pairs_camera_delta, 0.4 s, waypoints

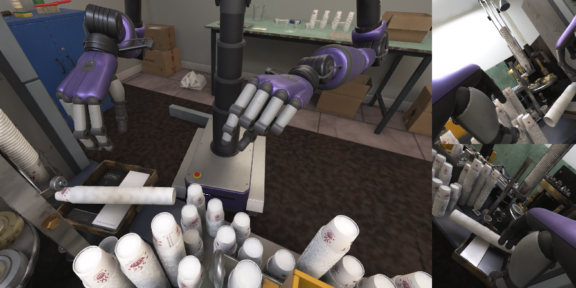R -330 -29 625, -1 83 56, -13 55 -82, 78, tips 26 28 218, 41 130 219, 11 133 219, -17 70 115, -37 68 104. L 54 -12 515, -53 84 13, 46 16 88, 49, tips 26 -29 218, 27 -131 219, 11 -76 129, -17 -70 115, -37 -69 104. Camera 1154, 1 -75 -66

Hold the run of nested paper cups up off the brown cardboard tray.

R: position x=+0 y=+34 z=-17 rotation rx=-3.9 ry=-1.3 rz=-1.0 grip=-14 thumb thumb_x=+0 thumb_y=+5 thumb_z=-1 index index_x=+0 index_y=+0 index_z=+0 middle middle_x=+0 middle_y=-2 middle_z=+1 ring ring_x=+0 ring_y=+0 ring_z=+1 little little_x=+0 little_y=+0 little_z=+1 | L: position x=-20 y=-20 z=+15 rotation rx=-8.0 ry=+10.2 rz=+10.7 grip=-3 thumb thumb_x=+0 thumb_y=-3 thumb_z=+1 index index_x=-1 index_y=-1 index_z=+0 middle middle_x=+0 middle_y=+0 middle_z=+0 ring ring_x=+0 ring_y=+0 ring_z=+0 little little_x=+1 little_y=+1 little_z=+0
